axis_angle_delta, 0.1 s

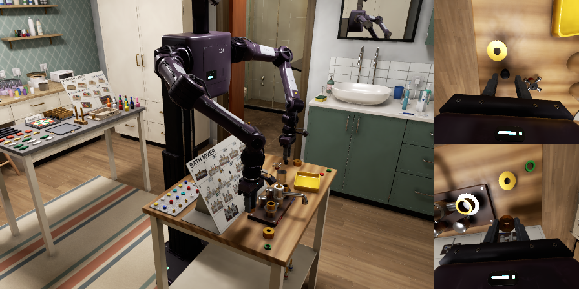R 473 -209 92, 1 0 -100, 5 -100 0, 33. L 328 361 50, 0 0 -100, 12 -99 0, 37. Base. Camera 1047 -1119 814, -58 71 -40, 78 63 -1

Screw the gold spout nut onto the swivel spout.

right position: 0.6 3.1 2.4; rotation: -0.01 0.03 1.00 22.8; gripper: 2.7
left position: 0.0 0.0 0.0
base: 0.0 0.0 0.0
